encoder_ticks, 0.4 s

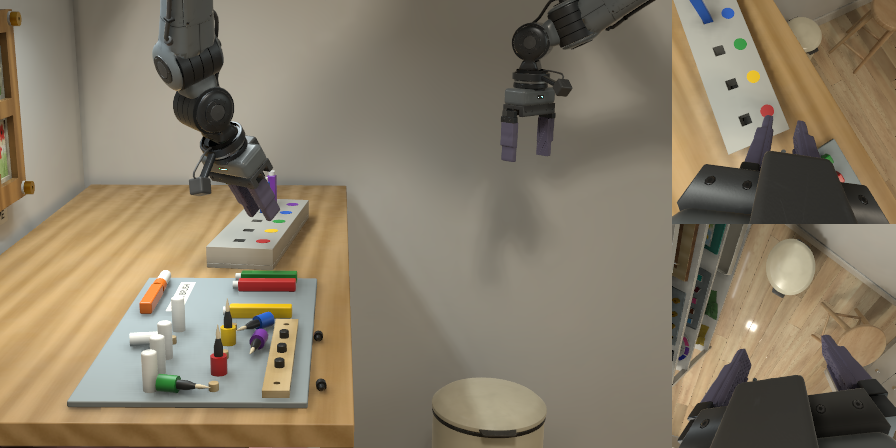R joints -58 12 -3 122 -8 -64 29, 80 -250 139, 0 0 -100, -17 -99 0, 94. L joints 29 66 -94 90 -20 12 13, 243 306 103, 1 -57 -82, -100 -2 0, 29. Torso joints 696. Base. Camera -761 1309 437, 63 -74 -25, -76 -65 0
1392,2185,2009,3440,1955,1325,2380,94,2382,2796,980,3076,1823,2187,2196,29,696,0,0,2048

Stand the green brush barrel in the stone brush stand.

1392,2185,2008,3440,1955,1325,2380,94,2441,2779,929,3028,1708,2202,2016,29,696,0,0,2048
